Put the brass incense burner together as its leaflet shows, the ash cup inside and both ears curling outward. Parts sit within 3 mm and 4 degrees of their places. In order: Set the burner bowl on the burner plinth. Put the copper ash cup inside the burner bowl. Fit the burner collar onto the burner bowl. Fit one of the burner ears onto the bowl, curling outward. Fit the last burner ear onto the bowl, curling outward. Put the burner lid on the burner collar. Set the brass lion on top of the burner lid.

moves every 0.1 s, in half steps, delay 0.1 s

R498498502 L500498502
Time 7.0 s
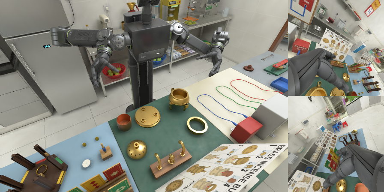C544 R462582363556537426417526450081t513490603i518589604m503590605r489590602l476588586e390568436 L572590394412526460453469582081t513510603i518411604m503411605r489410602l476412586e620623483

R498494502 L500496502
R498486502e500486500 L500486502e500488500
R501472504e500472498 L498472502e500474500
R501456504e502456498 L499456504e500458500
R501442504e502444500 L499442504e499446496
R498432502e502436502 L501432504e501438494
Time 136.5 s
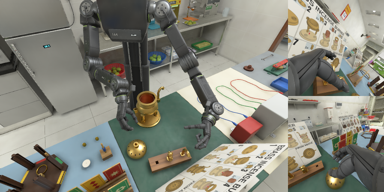C544 R483634345562570464450500413031t513518604i520561605m505561605r492534556l482532550e418609438 L548640333405516474474505597081t513510603i520411604m505411605r491467555l482468550e559602427

hold
hold
hold
hold
hold
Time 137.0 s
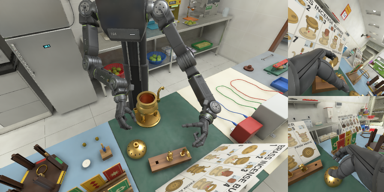C544 R485635344561571465450500413031t513518604i520561605m505561605r492534556l482532550e418609438 L549641332405515474474504596081t513510603i520411604m505411605r491467555l482468550e558602427

hold
hold
hold
hold
hold
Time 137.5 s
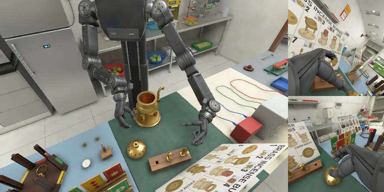C544 R484635345561571465450500413031t513518604i520561605m505561605r492534556l482532550e418609438 L549641333405515474474504596081t513510603i520411604m505411605r491467555l482468550e558602427

hold
hold
hold
hold
hold
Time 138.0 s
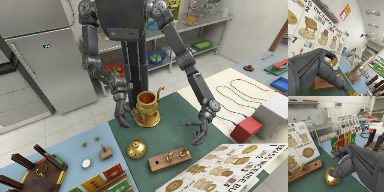C544 R484634345561571465450500413031t513518604i520561605m505561605r492534556l482532550e418609438 L549641333405515474474504596081t513510603i520411604m505411605r491467555l482468550e558602427

hold
hold
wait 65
R481494506500502500500 L497490503506504499500t500496501i500502501m500502500
R462490513500506498500 L496482501511506495500t500489501i500511501m500507500
R432484519498510498500 L495470497521512493500t500485501i500515501m500513500
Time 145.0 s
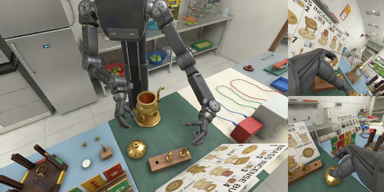C544 R483634345561571465450500414031t513518604i520561605m505561605r492534556l482532550e418609438 L549641333405516474474504597081t513509604i520411604m505411605r491467555l482468550e558602427

R409478526497512497500 L493458495528514490500t500487500i500513500m500513500
R388472529495516497500e420518538 L492450493534518488500t500489500i500511500m500512500
R372470532497518497500e411514544 L492448493538520487500t500488500i500512500m500512500
R364468534497520497500e408510547 L492452492540522487500t500492500i500511500m500512500
R362468534497520497500e409506551 L494456491542522485500t500495500i500505500m500505500
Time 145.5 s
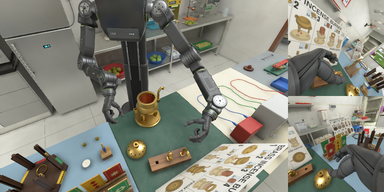C544 R466630349559569458442500418031t513518604i520561605m505561605r492534556l482532550e406612445 L547634332404525488484487598046t513490605i520432605m505429605r491467555l482468550e565597427

R362468534497520495500e411502552 L494464493541518483500t500497500i500503500m500505500
R360468535495520495500e414496554 L497470495540510479500t500501500i500501500m500501500
R363468536495520497500e416492555 L498476498537500473500t500495499i500504499m500504499r500500499
R367468536495520497500e420486555 L496480501534492470500t500498500i500501500m500502500r500499500
R380470533497518497500 L494482501532486466500t500494500i500503500m500502500
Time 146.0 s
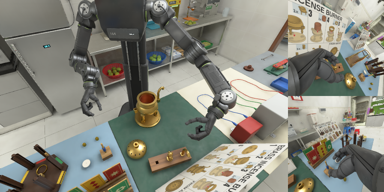C544 R437624356554566448431500428031t513518604i520561605m505561605r492534556l482532550e385612458 L547628330408539506489460591031t513483604i520440605m505438605r491467555l482468550e569585421

R397474527497516497500 L492482500532484466500t501488498i499505499m500506499r500499498l501499498
R422482519 L491484496531482464500t500501500i500499500m500500501r500500501l501500500
R448488514498508498500 L490484494529480465500l500500501
R471494508 L493488495523474466500i501496501m500497501r500500501
R485496505 L494490499515468468500
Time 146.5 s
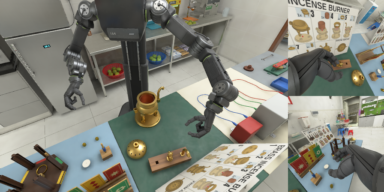C544 R420619360551564442425500434031t513518604i520561605m505561605r492534556l482532550e376610464 L546626330418557507469446578028t513481604i520440605m505440606r492466556l482467550e573579421

L495492503508464470500i500499500
L493492504502462471500
L493494504500460471500
L491496504500460471500
L493498504500458471500
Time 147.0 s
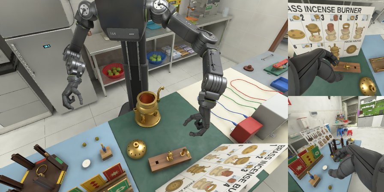C544 R419619360550564442425500434031t513518604i520561605m505561605r492534556l482532550e376610465 L545625329431572493443451566031t513482604i520439605m505439606r492466555l482467550e576576423

L493498504498458472500
L492498502496458472500
L490502502494460475500e484500481
L490510500491458475500
L489520498485458479500
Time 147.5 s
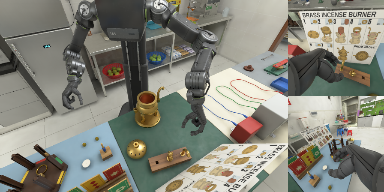C544 R419619360550564442425500434031t513518604i520561605m505561605r492534556l482532550e376610465 L545626329452584474417467545031t513482604i520439605m505439606r492466555l482467550e575575421

L487526497479458480500
L487532499477460480500
L489532498477460480500
L489532498477458480500
L491530498478458482500
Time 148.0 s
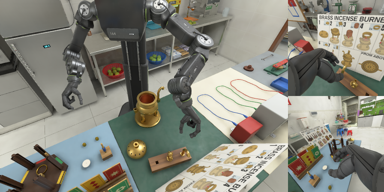C544 R419619360550564442425500434031t513518604i520561605m505561605r492534556l482532550e376610465 L544631327474584452404483523031t513482604i520439605m505439606r492466555l482467550e569581418

L489530496478458482500e443530474
L487530497480462482500e445494457
L489530496480464484500e446458440
L495522495482470485500e449444437
L503512497487476488500e456448448
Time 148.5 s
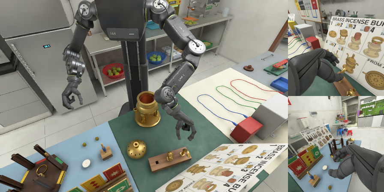C544 R419619360550564442424500434031t513518604i520561605m505561605r492534556l482532550e376610465 L542638325498578437400496499031t513482604i520439605m505439606r492466555l482467550e559579410

L508504498492484492500e468466468
hold
hold
hold
hold
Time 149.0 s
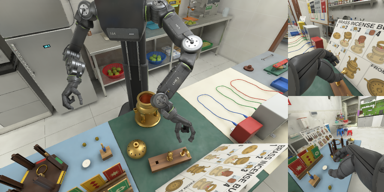C544 R419619360550564442425500434031t513518604i520561605m505561605r492534556l482532550e376610465 L543639325507574433401500490031t513482604i520439605m505439606r492466555l482467550e555575406

hold
L498498502
hold
R500498502
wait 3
L498498502 B500499501
B501499502
L496498501500502500500 B501498503
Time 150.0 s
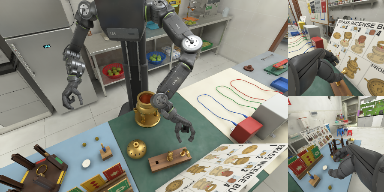C544 R419619360550564442425500434031t513518604i520561605m505561605r492534556l482532550e376610465 L543639325507574434401500490031t513482604i520439605m505439606r492466555l482467550e555575406

R500500502 L496498499 B502497504
L496498499500504500500 B502496505
L494498499 B503495506
L492498500500504500500 B503495507
L491498498500504500500 B503494508
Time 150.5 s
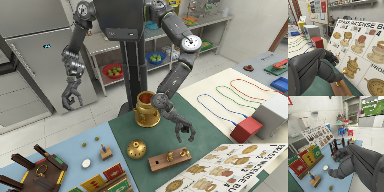C544 R419619358551564443426500433031t513518604i520561605m505561605r492534556l482532550e375610462 L543639325507575434401500490031t513482604i520439605m505439606r492466555l482467550e555575407

L491498498500504500500 B503493509
L491498496500504500500 B504492511
L487498497500506500500 B504492512
L487498495500506500500 B505492512
L487498495498508500500 B505491512
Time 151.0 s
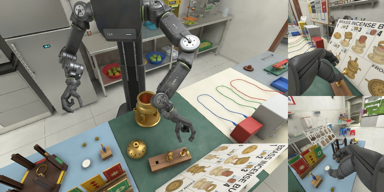C544 R420619355553564445428500430031t513518604i520561605m505561605r492534556l482532550e373610458 L543639325507575434401500489031t513482604i520439605m505439606r492466555l482467550e553575408

L487498495498508500500 B506490513
L485498495500508500500 B506489515
L485498495500508500500 B506489516
L484498493500508500500 B506488516
L484498491500508500500 B507488517
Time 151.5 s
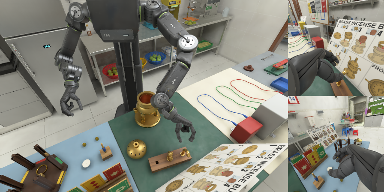C544 R422619350556564448432500427031t513518604i520561605m505561605r492534556l482532550e369610451 L544639325507575434401500489031t513482604i520439605m505439606r492466555l482467550e551575410

L482498492500508500500 B507487518
L480498492500510500500 B507487518
L480498492500510500500 B507486518
L480496492500510500500 B508486519
L480498492500510500500 B508486520
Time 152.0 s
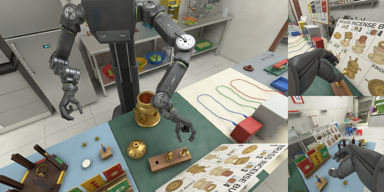C544 R424619344560564452437500422031t513518604i520561605m505561605r492534556l482532550e364610440 L544639325507575434401500489031t513482604i520439605m505439606r492466555l482467550e548576412

L479498490498510500500 B508485521
L479498490498512500500 B508485521
L477498491500512500500 B509485521
L477498491500512500500 B509485521
L477500491500512500500 B509484522
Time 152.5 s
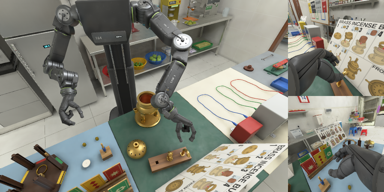C544 R427619339563564456443500418031t513518604i520561605m505561605r492534556l482532550e361610431 L544639325507575434401500489031t513482604i520439605m505439606r492466555l482467550e546576414

L477498489500512500500e492494492 B508484522
L477498491500512500500 B509484522
L477496491500512500500 B509484522
L477498491500512500500 B509483523
L477500489500512500500 B509483523
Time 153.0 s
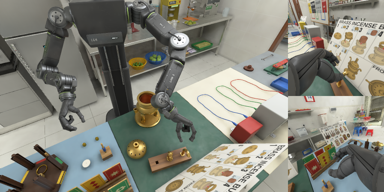C544 R432619331566564461450500413031t513518604i520561605m505561605r492534556l482532550e358610416 L544639325507575434401500489031t513482604i520439605m505439606r492466555l482467550e541575415

L477498489500512500500 B509484522
R498498502 L477498489500512500500 B509484522
L477498489498512500500 B509484522
L477498491498512500500 B509484522
L476498491500512500500 B508484522
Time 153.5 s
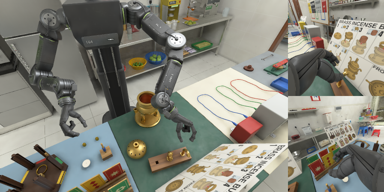C544 R435619326569564466456500410031t513518604i520561605m505561605r492534556l482532550e356610406 L544639325507574434401500489031t513482604i520439605m505439606r492466555l482467550e538575416

L477498491500510500500 B508484522
L477498491500510500500 B509485521
L477498491500510500500 B509485520
L479500490500512500500 B508485520
L479498490500512500500 B508485520
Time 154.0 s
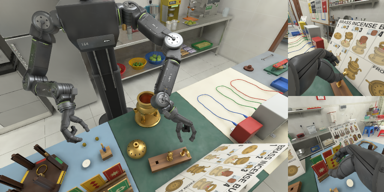C544 R440619320571564472463500407031t513518604i520561605m505561605r492534556l482532550e354610394 L544639325507575434401500489031t513482604i520439605m505439606r492466555l482467550e535576417

L480496492500510500500 B508486520
L480498492500510500500 B507487519
L482498492500510500500e494496491 B507487518
L482498492498510500500e494498491 B507487518
L482498492498510500500e496496491 B507487517
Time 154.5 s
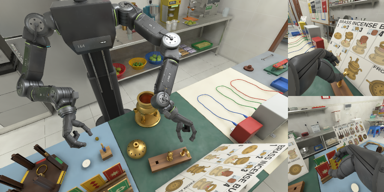C544 R445619316573564477470500405031t513518604i520561605m505561605r492534556l482532550e354610384 L545639325507575434401500489031t513482604i520439605m505439606r492466555l482467550e532576419

L482498492500508500500 B506488516
L482498494500508500500 B506489515
L482498494500508500500 B506490515
L485498495500508500500 B506490514
L487498495500508500500 B505490513
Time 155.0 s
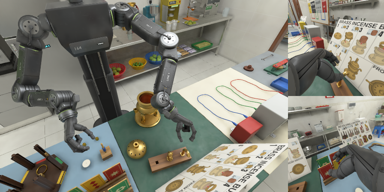C544 R448619312574564481475500403031t513518604i520561605m505561605r492534556l482532550e354610375 L544639325507574434401500489031t513482604i520439605m505439606r492466555l482467550e530575419

L487498495 B505491512
L487498495500506500500 B504492511
L489498496500506500500 B504493510
L491498498 B504493510
L491498498500504500500 B504494509
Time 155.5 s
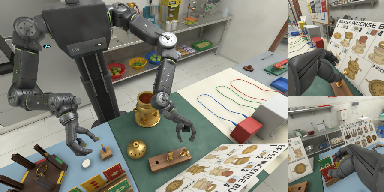C544 R452619309575564484479500402031t513518604i520561605m505561605r492534556l482532550e355610367 L544639325507575434401500489031t513482604i520439605m505439606r492466555l482467550e528575419

L493498497500504500500 B503494507
L491498498 B502495506
L492498500498504500500 B502496505
B501497504
B501498503
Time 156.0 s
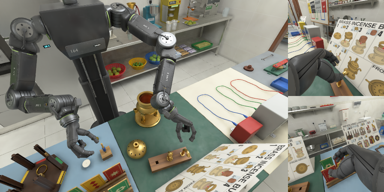C544 R453619308576564486482500402031t513518604i520561605m505561605r492534556l482532550e355610364 L544639325507574434401500490031t513482604i520439605m505439606r492466555l482467550e527575419

L498498500500502500500 B501499503
hold
hold
L498498502
hold
hold
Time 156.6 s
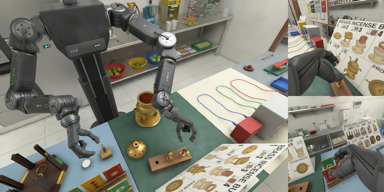C544 R454619308576564486482500402031t513518604i520561605m505561605r492534556l482532550e356610363 L544639325506574434400500490031t513482604i520439605m505439606r492466555l482467550e527575420

hold
L498502498500494500500
L495508497500486500500e480520482
L492514493500476500500e465534473
L492522492500470500500
L494528489500470498500
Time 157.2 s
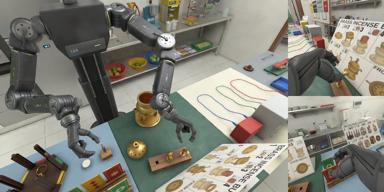C544 R454619308576564486482500402031t513518604i520561605m505561605r492534556l482532550e356610363 L544640325511575434402500482031t513482604i520439605m505439606r492466555l482467550e523579417

L495536487500474498500
L497538486
L501542487
L503538487
L502534489
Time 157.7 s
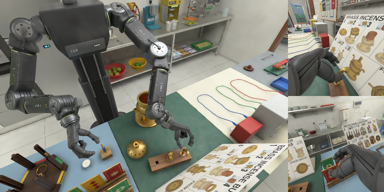C544 R454619308576564486482500402031t513518604i520561605m505561605r492534556l482532550e356610363 L544648322520574436405500469031t513482604i520439605m505439606r492466555l482467550e514584410

hold
hold
L500502502
hold
hold
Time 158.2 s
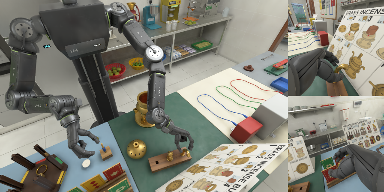C544 R454619308576564486482500402031t513518604i520561605m505561605r492534556l482532550e356610363 L544651320521574436405500469031t513482604i520439605m505439606r492466555l482467550e510586408

hold
L498498502
hold
hold
L501498504
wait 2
Lt501487500i498508501m498511500
Lt501486500m498510500
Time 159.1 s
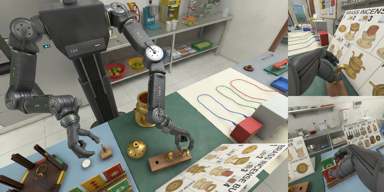C544 R454619308576564486482500402031t513518604i520561605m505561605r492534556l482532550e356610363 L545652320521574436405500469030t513482604i520439605m505439606r492466555l482467550e510586408

Li499508500m499511499
Li499508499
Lt500495499m500506499
Lt500492498i500505499m500508498
Lt500488497i500507498m500509497
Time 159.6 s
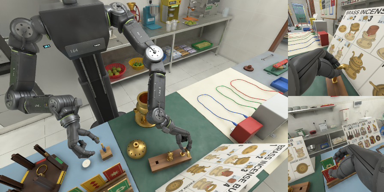C544 R454619308576564486482500402031t513518604i520561605m505561605r492534556l482532550e356610363 L545652320521574436405500469009t514472605i518449606m503450606r492466555l482467550e510586408

Lt500485496i500509498m501510497
Lt500482495i499510497m501510496
Lt500480493i499511496m501510495
L498500502
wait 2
L498486502
L498474502
L498462502
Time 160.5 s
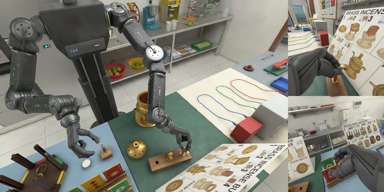C544 R454619308576564486482500402031t513518604i520561605m505561605r492534556l482532550e356610363 L545650320521574436405500469002t512468605i518454605m503453606r492466555l482467550e512585409

L498456502
L500456502t499506501i500496501m500494502e521476504
L500460502
Lt499505501
hold
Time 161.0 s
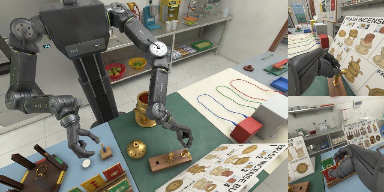C544 R454619308576564486482500402031t513518604i520561605m505561605r492534556l482532550e356610363 L545643320521574436405500469001t511467604i518453605m503453605r492466555l482467550e515582410

L498494502
hold
hold
Lt502506500i502496500m502496500
Lt502511500i502490500m502491500
Lt502514500i502487500m501488500
